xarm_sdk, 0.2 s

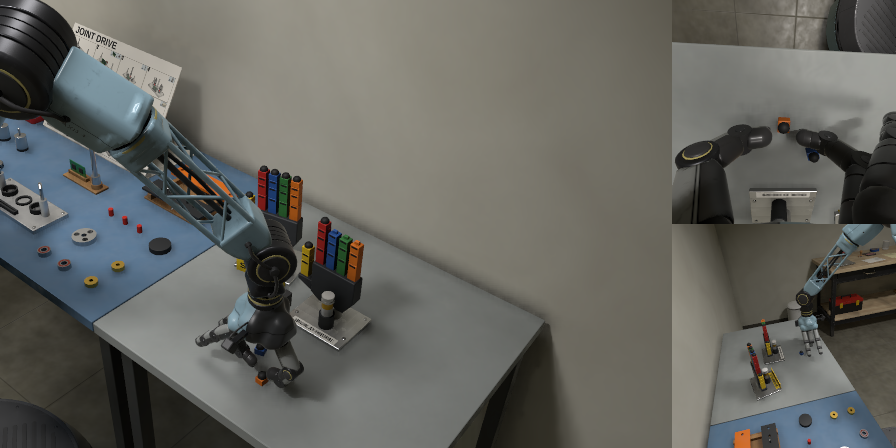R 631 -280 33, -1 3 -100, -56 83 3, 28, tips 0 -27 158, 30 124 157, 0 25 160, -30 125 157. Base. Camera 399 -1164 1022, 30 76 -58, 94 -32 7
arm.set_servo_cartesian([631.1, -280.2, 32.7, 178.3, 0.3, -145.8])
arm.set_gripper_position(158)
arm.move_thumb(0.0, -26.7, 157.7)
arm.move_index(30.3, 124.2, 157.3)
arm.move_middle(0.0, 25.0, 160.1)
arm.move_ring(-30.3, 124.6, 156.8)
base.move(0.0, 0.0, 0.0)

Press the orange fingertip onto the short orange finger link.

arm.set_servo_cartesian([631.5, -279.3, 29.5, 178.3, 0.3, -146.8])
arm.move_thumb(0.0, -26.9, 158.3)
arm.move_index(30.3, 124.3, 157.8)
arm.move_middle(0.0, 25.4, 160.2)
arm.move_ring(-30.3, 124.6, 156.7)
